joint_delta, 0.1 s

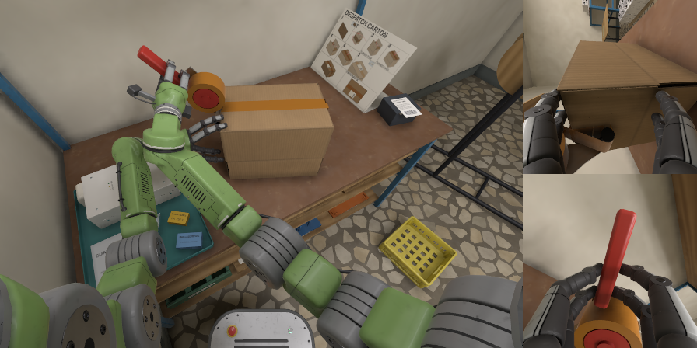R joints -48 24 40 45 -56 -51 112, 687 238 369, 99 14 0, 8 -59 80, 16, tips 20 -14 147, 18 18 146, -18 8 143, -18 -25 148. L joints 19 13 29 55 113 -108 -49, 628 133 182, 37 -91 -20, -6 19 -98, 126, tips 18 74 147, 18 -74 147, -18 -74 147, -18 74 147. Torso joints 671. Base. Head 0 55. Camera 102 3 747, 57 0 -82, 0 -100 0

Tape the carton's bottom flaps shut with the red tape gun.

R504496505496500500472485t498523488i500465482m500477486r500541481 L502503493492496498497491t500500500i500524506m500516505r500500500 B500500500
